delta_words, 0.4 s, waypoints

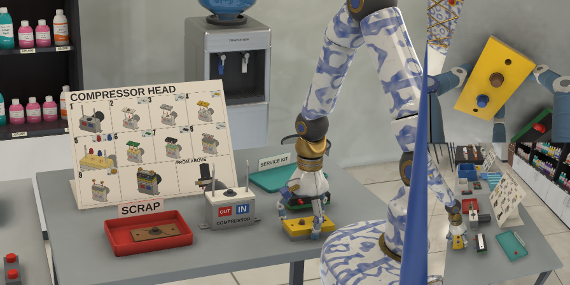R 222 782 1494, 0 100 1, -30 0 95, 71, tips 0 -47 146, 36 22 146, -36 22 146. Base. Camera 797, 0 36 93, 100 -1 0

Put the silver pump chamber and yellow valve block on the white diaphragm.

R up 8 close 20t500517497i489490497m511490497 B500500500
